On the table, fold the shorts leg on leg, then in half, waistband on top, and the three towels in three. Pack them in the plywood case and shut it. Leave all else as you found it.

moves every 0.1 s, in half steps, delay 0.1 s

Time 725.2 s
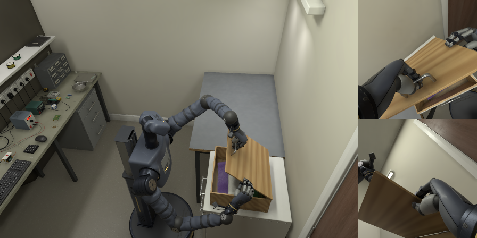C541 R567801469535480592555425463003t515536624i521553625m505554625r487555622l472557609e470867444 L560780511471596506406470519000t515461625i521449626m504449625r487449622l472445609e527752586

Rt502513496i500495498m500498499r501498499l501498499 Lt505468482i498519490m501509495l500502499
Rt500499500i500499500m500499500r500499500l500499500 Lt505466480i497521489m501508495l501503499
Rt500498500i500501500m500501500r500501500l500501500 Lt505468482i497522489m501507496
Rt500497500i500502500m500503500r500503500l500503500 Lt505468482i497521490
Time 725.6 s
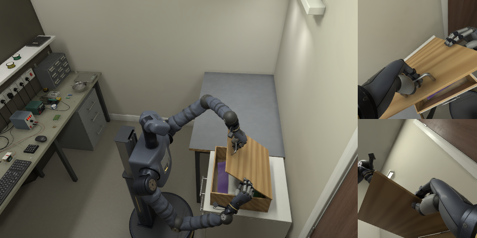C541 R567800469535480592555425463005t515534625i521554626m505555625r487556622l472558610e470867444 L560780511471596506406470519000t515456622i522450625m505453623r487453622l472445609e527752586

Rt500497500i500504500m500504500r500504500
Rt500493500i500510500m500508500r500508499l500507500 Li497522489
Rt500487500i500517500m500513500r500516499l499514500
Rt500488500i500516500m500514500l501512500
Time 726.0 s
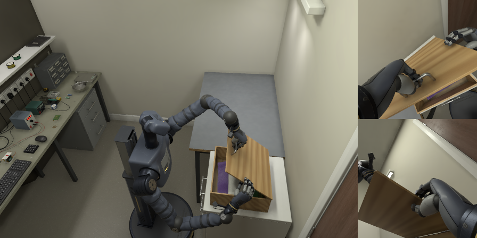C541 R567801469535480591555426462018t515528625i521562625m505562625r487562622l472564610e470867444 L560780511471596506406471519000t515456623i522450626m505453623r487453622l472445609e527753586

Rm500511500r500510500l500511500
Rt500497500
hold
hold
hold
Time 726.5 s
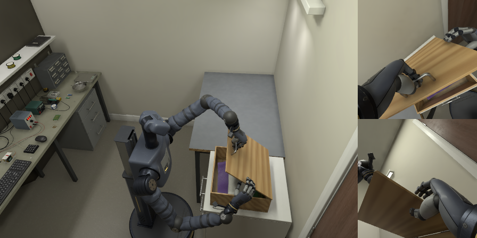C541 R567801469535480591555426462042t515518625i521575625m505575625r487575621l472578610e470867444 L560780511471596506406471519000t515456623i521450626m505453623r487453622l472445609e527753586

hold
R500502487t500493500i500508500m499508500r500508500l500507500e497496481 Lt505468481
R497502470t500485500i500516500m499516500r500515500l501512499e493492465 Ll502502499
R492502452m500514500r500514500l501510499e492492464
R486500441e491496475
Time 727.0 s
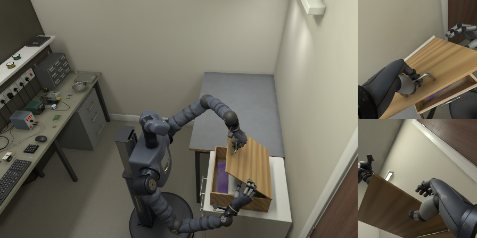C541 R567801463535480591555426462068t515506625i521589626m504589625r487589622l473590609e469866439 L560780511471596506406471519000t515456622i521450626m505453623r487453622l473445609e527753586

R477500442501502502500l500503499e483502482 Ll501501500
R469500446505504504500e472506481
R463496449507504505500e461508478
R461494449510506506500e458508477
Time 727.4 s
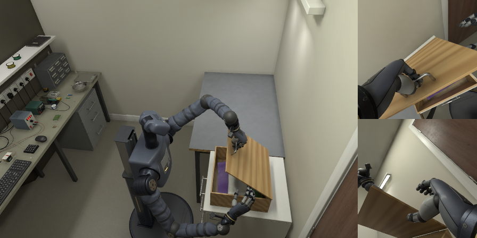C541 R562801452538479590556428460073t515503625i521591625m504591625r487591622l473592608e465867436 L560780511471596506406471519000t515456622i522450626m505453623r487453622l473445609e527753586

R459490450510506506500 Ll501502499
R459488454507506505500
R466490462507506505500
R474492473506504503500
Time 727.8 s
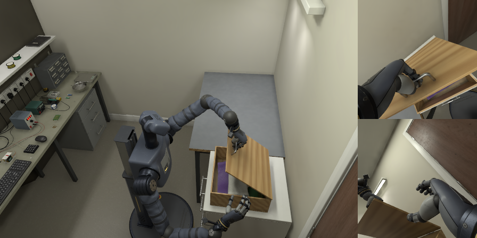C541 R553798441543475587557433453073t515503625i521591625m504591625r487591622l473593608e456868430 L560780511471596506406471519000t515456622i521450626m505453623r487453622l473445609e527753586

R486496487
R495498496
hold
Ll501501500
L500500500
L495506503
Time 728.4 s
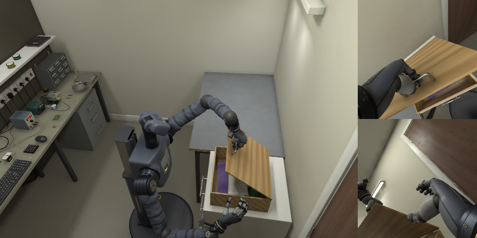C541 R550798439544474586557434451073t515503625i521591625m504591625r487591622l473593608e452868429 L560780511471596506406471519000t515456622i521450626m505453623r487453622l473445609e527753586

L489512504501500497500l501502499
L480522504499500494500
L473528505499500494500
L472532506499500494500
